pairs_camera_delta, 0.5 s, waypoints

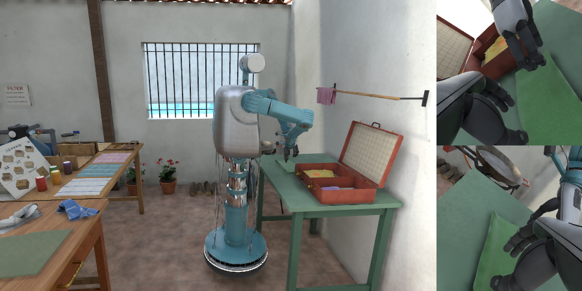R 487 99 1844, 0 96 28, 23 -27 94, 44, tips 15 18 124, 21 76 125, 4 77 125. L 559 67 1956, 1 96 27, -40 -24 89, 44, tips 15 -17 124, 21 -76 125, 4 -77 125. Base. Camera 682, 0 -96 -27

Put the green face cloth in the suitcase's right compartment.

R: position x=-1 y=+19 z=+58 rotation rx=-0.4 ry=-16.5 rz=-4.9 grip=+1 thumb thumb_x=+0 thumb_y=+1 thumb_z=+0 index index_x=+0 index_y=+0 index_z=-1 middle middle_x=+0 middle_y=+0 middle_z=+0 | L: position x=+5 y=+48 z=-42 rotation rx=+0.3 ry=+16.6 rz=+5.5 grip=+1 thumb thumb_x=+0 thumb_y=+0 thumb_z=+0 index index_x=+0 index_y=+0 index_z=+0 middle middle_x=+0 middle_y=+0 middle_z=+0 | base forward=+0 left=+0 turn_left=+0.0
